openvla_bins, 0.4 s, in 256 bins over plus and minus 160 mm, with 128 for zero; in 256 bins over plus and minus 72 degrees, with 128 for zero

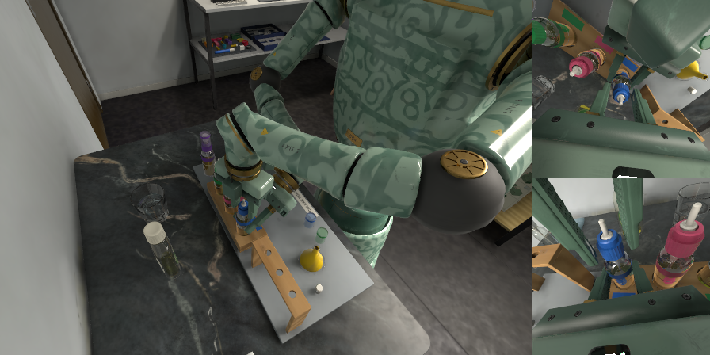R -52 105 627, -71 70 -6, -63 -60 49, 36. L -49 66 583, -6 67 74, 80 48 -37, 38. Base. Camera 607, 6 -67 -74

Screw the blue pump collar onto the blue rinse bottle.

128 128 128 128 128 128 65 128 128 128 133 75 70 87 128 128 128
